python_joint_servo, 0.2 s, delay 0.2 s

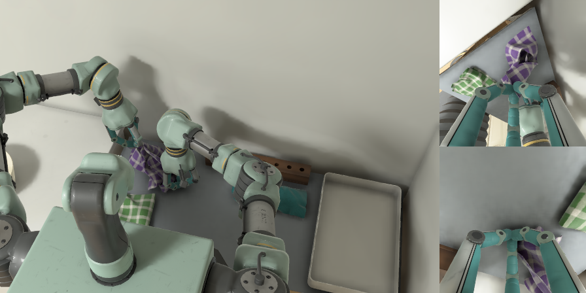R joints 67 -4 -81 61 99 -106 11, 529 72 11, 0 -1 -100, 6 100 -1, 0, tips 0 -9 141, 5 2 139, -6 2 139. L joints 93 41 -105 86 -99 79 18, 555 206 122, 0 -24 -97, 100 -3 1, 0, tips 0 9 144, 2 -5 142, -7 -1 143. Torso joints 385. Camera -302 -239 1205, 63 15 -76, 24 -97 0
right.servo_j([1.176, -0.061, -1.420, 1.072, 1.725, -1.855, 0.191])
right.gripper.move(0.000)
right.move_thumb(0.000, -0.009, 0.141)
right.move_index(0.005, 0.002, 0.139)
right.move_middle(-0.006, 0.002, 0.139)
left.servo_j([1.621, 0.708, -1.838, 1.505, -1.723, 1.380, 0.307])
left.gripper.move(0.000)
left.move_thumb(0.000, 0.009, 0.144)
left.move_index(0.002, -0.005, 0.142)
left.move_middle(-0.007, -0.001, 0.143)
torso.move(0.385)

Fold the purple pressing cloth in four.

right.servo_j([1.172, -0.065, -1.420, 1.064, 1.718, -1.850, 0.184])
right.gripper.move(0.003)
right.move_thumb(0.000, -0.010, 0.144)
right.move_index(0.005, 0.002, 0.142)
right.move_middle(-0.005, 0.003, 0.142)
left.servo_j([1.621, 0.707, -1.838, 1.503, -1.723, 1.380, 0.306])
left.gripper.move(0.019)
left.move_thumb(0.000, -0.011, 0.131)
left.move_index(-0.019, 0.011, 0.123)
left.move_middle(0.018, 0.010, 0.123)
